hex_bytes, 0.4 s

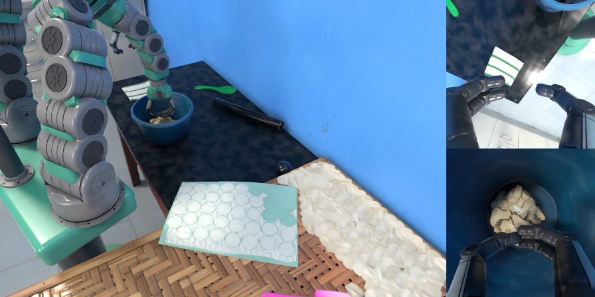R -238 718 1036, 0 100 0, 98 0 20, 0, tips 0 -8 129, 12 4 130, -12 4 130. L -402 542 1265, 0 100 0, -54 1 -84, 45, tips 0 31 130, 12 -30 131, -12 -30 131. Camera 794, 0 65 76, 100 0 0

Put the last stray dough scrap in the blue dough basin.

8017FF69B800800800A4780071A8098008F48028008F4801800800800800800800A45800800800800800800800800800
